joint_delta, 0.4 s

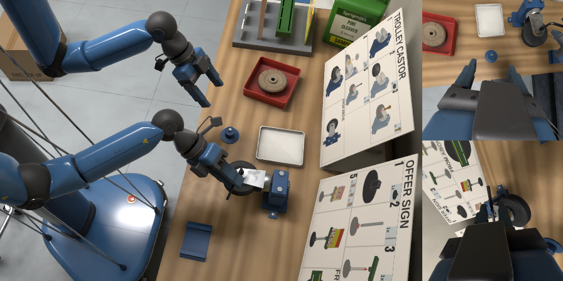R joints -40 11 85 -44 -68 152, 576 10 141, 75 -21 -63, -60 17 -78, 26. L joints 12 -11 126 15 -84 -24, 470 238 186, 55 -15 -82, -25 -97 0, 70. Torso joints 845. Base. Camera 615 -342 962, -13 48 -87, 98 21 -3

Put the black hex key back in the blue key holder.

R469499454391557581500 B500500500
